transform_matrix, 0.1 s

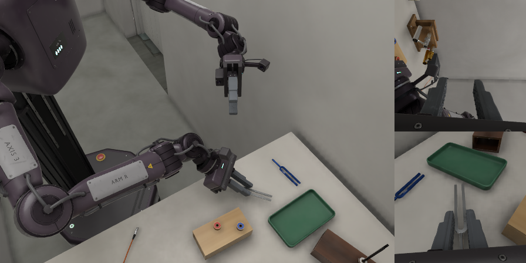R 643 -180 43, 81 -14 -57, -17 -98 0, 16. L 577 -70 259, 11 -99 -4, -8 -4 100, 36. Camera 579 -592 821, -11 60 -79, 99 16 -1
right matrix: 0.561 -0.175 0.809 0.643 -0.100 -0.985 -0.144 -0.180 0.822 0.000 -0.570 0.043; gripper: 0.016
left matrix: 0.991 -0.084 0.108 0.577 0.105 -0.044 -0.994 -0.070 0.089 0.995 -0.035 0.259; gripper: 0.036

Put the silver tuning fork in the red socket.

right matrix: 0.569 -0.085 0.818 0.635 -0.049 -0.996 -0.069 -0.185 0.821 -0.001 -0.571 0.077; gripper: 0.000
left matrix: 0.991 -0.073 0.108 0.577 0.106 -0.034 -0.994 -0.073 0.077 0.997 -0.026 0.256
